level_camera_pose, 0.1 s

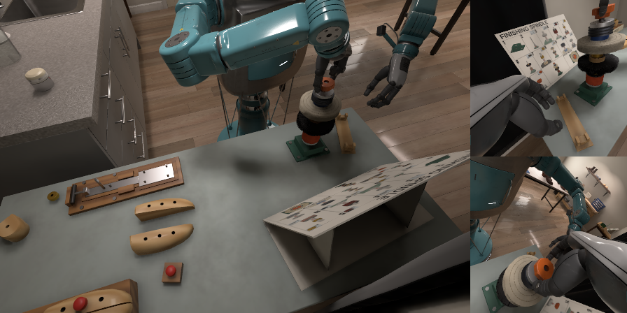R 210 394 525, 0 100 1, 74 0 68, 31, tips 16 15 124, 15 78 125, 6 44 74. L 400 530 617, -46 89 0, 0 0 100, 33, tips 15 -23 124, 23 -71 125, 7 -71 125. Base. Camera 661, -4 80 60, 100 5 0
R552599381500600501574500568031t500500500i500500500m500500500 L600633404454589500500500600033t500500500i500500500m500500500 B500500500

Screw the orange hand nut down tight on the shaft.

R553599381500600500536500593024t500505500i500495500m500500499 L600633404454589500500500600034t501499500m500499500
